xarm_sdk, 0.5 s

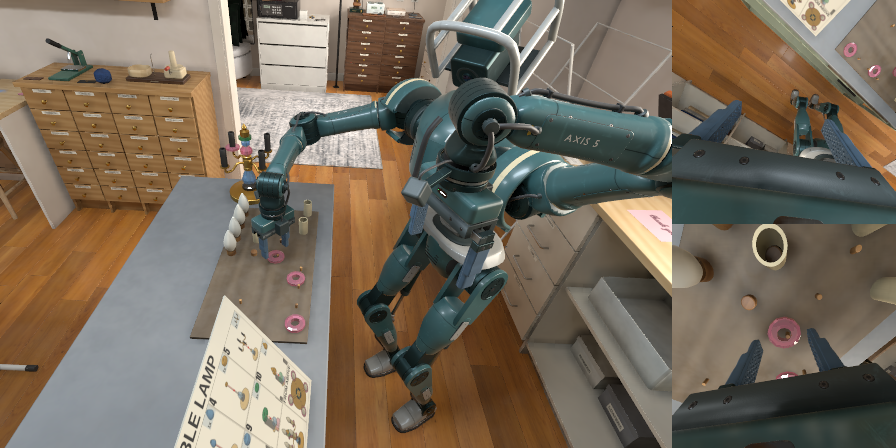R 494 -123 48, 0 0 -100, -92 -40 0, 62. L 370 348 402, 0 0 -100, 0 -100 0, 110. Base. Camera 688 653 763, -34 -71 -62, -92 40 5
right.set_servo_cartesian([493.6, -122.8, 47.6, 179.9, 0.0, -66.4])
right.set_gripper_position(477)
left.set_servo_cartesian([369.9, 348.3, 401.6, -180.0, 0.0, 0.1])
left.set_gripper_position(850)
base.move(0.0, 0.0, 0.0)

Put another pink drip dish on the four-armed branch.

right.set_servo_cartesian([493.8, -123.9, 22.5, 179.9, -0.1, -66.4])
left.set_servo_cartesian([370.0, 348.3, 401.6, -180.0, 0.0, 0.1])
base.move(0.0, 0.1, 0.0)
